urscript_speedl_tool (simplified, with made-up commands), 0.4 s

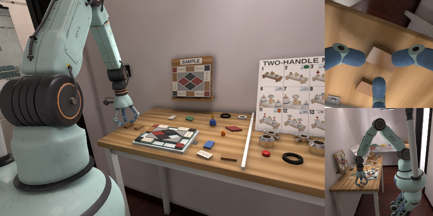R -218 324 834, 0 100 1, 64 -1 77, 36, tips 0 -26 133, 22 13 133, -22 13 133. Base. Camera 348, -3 30 95, 99 11 0

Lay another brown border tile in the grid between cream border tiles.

speedl(in_tool([0.000, 0.002, 0.011, 0.00, 0.00, -0.04]), a=5)
rq_move(191)
set_thumb([0.000, 0.000, 0.000])
set_index([0.000, 0.000, 0.000])
set_middle([0.000, 0.000, 0.000])
set_base([0.000, 0.000, 0.000])
